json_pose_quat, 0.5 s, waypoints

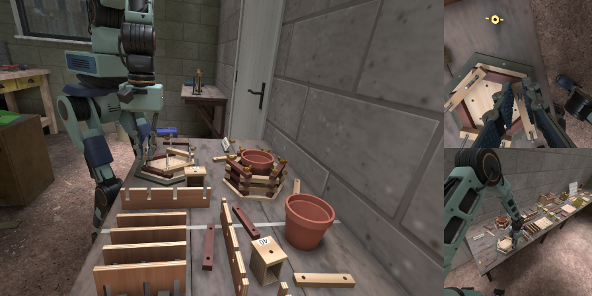R 461 -217 75, 0 0 -100, -78 -63 0, 16. Base. Camera 914 -596 334, -45 81 -38, 85 51 8
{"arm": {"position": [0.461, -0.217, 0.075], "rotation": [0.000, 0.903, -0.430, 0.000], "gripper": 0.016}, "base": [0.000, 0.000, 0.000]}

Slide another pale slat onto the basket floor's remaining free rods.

{"arm": {"position": [0.461, -0.217, 0.049], "rotation": [0.000, 0.903, -0.430, 0.001], "gripper": 0.009}, "base": [0.000, -0.001, -0.001]}
